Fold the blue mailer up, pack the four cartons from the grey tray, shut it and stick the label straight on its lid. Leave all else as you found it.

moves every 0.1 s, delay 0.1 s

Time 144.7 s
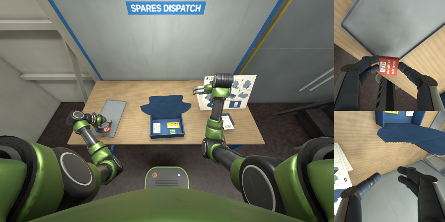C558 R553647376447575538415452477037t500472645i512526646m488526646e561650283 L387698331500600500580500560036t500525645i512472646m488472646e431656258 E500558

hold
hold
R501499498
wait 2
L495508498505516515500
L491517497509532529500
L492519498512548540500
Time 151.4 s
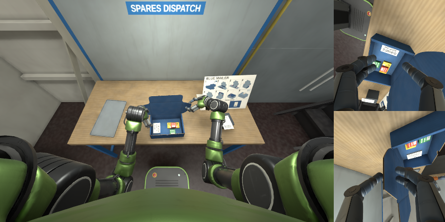C558 R540672365432571520472500404027t500478646i512521647m488521647e559658256 L466674336525597505465504594057t500537645i512464647m488464647e446659240 E500558

L436480550517491466500
L464488559519496471500
L493497556517499478500
L522508541511502487500
L539515524506503494500
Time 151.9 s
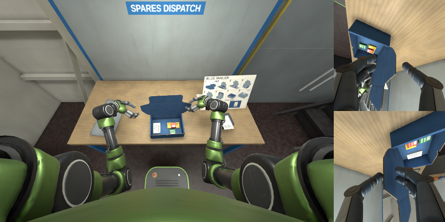C558 R541672365432571520472500404027t500478646i512521647m488521647e559658256 L445667353560576526457503590057t500537645i512464647m488464647e445659247 E500558

L536515511503503498500
L524511503
L511505500
hold
hold
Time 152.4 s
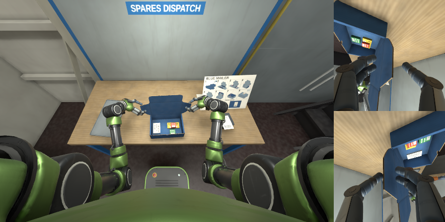C558 R540672365432571520472500404027t500478646i512521647m488521647e559658256 L456672360565571528460500592057t500537645i512464647m488464647e445659248 E500558

hold
L500499499
hold
hold
R501500499
hold
hold
R500499499
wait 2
Rt500505500i500495500m500495500 Lt500495500i500505500m500505500
hold
